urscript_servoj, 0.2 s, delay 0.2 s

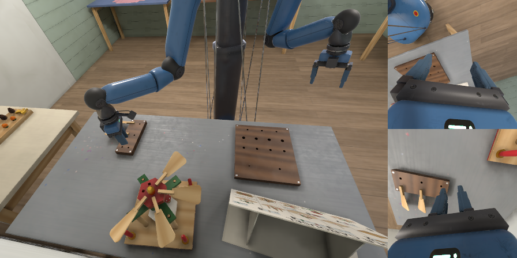R joints 59 17 85 1 -104 29, 316 -602 132, 1 3 -100, 100 4 1, 27. L joints 17 -20 143 0 -112 -66, 310 287 233, 19 6 -98, 73 66 18, 94. Torso joints 818. Base. Camera 845 -347 721, -65 6 -76, 19 98 -8
servoj([1.0344, 0.2913, 1.4897, 0.0241, -1.8067, 0.4979]) # right
rq_move(182) # right
servoj([0.2998, -0.3472, 2.5010, -0.0015, -1.9574, -1.1469]) # left
rq_move(0) # left
set_torso([0.818])
set_base([0.000, 0.000, 0.0000])

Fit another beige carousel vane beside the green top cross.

servoj([1.2335, 0.2462, 1.4279, 0.0180, -1.7014, 0.5005]) # right
set_base([0.000, 0.000, 0.0001])
